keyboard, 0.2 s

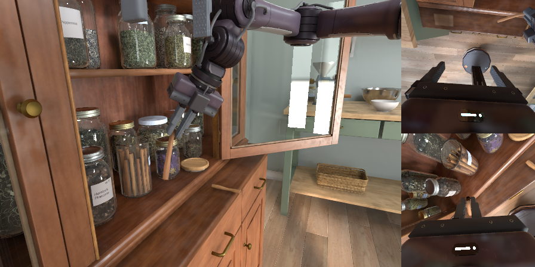R -62 132 531, -52 84 15, 82 45 34, 12. L -26 -53 270, 0 100 0, 47 0 88, 110. Camera 342, -1 26 97, 100 2 0

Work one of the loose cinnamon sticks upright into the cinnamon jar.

R> a16 r26 w14 i13 q12 l1 x4
